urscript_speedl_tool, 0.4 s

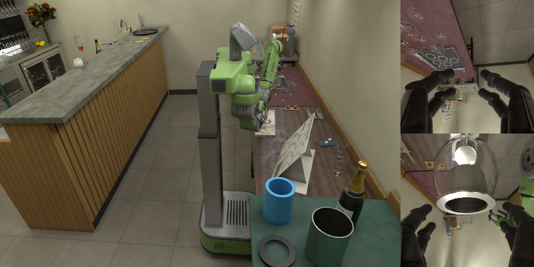R 423 587 1713, 9 70 71, -99 0 13, 118, tips 18 -67 146, 18 67 147, -18 66 147, -18 -66 147. L 285 703 2124, 25 71 66, -94 0 35, 42, tips 18 29 147, 18 -29 147, -18 -28 146, -18 28 146. Base. Camera 1022, -4 53 85, 100 7 0

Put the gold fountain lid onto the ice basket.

speedl(in_tool([0.077, -0.083, -0.150, 0.16, 0.10, 0.17]), a=5) # right
rq_move(70) # right
set_thumb([0.000, 0.032, 0.000]) # right
set_index([0.000, -0.037, 0.001]) # right
set_middle([0.000, -0.033, -0.002]) # right
set_ring([0.000, 0.033, -0.002]) # right
speedl(in_tool([0.000, 0.000, -0.001, 0.00, 0.00, 0.00]), a=5) # left
rq_move(170) # left
set_thumb([0.000, 0.000, 0.000]) # left
set_index([0.000, 0.000, 0.000]) # left
set_middle([0.000, 0.000, 0.000]) # left
set_ring([0.000, 0.000, 0.000]) # left
set_base([0.000, 0.000, 0.000])
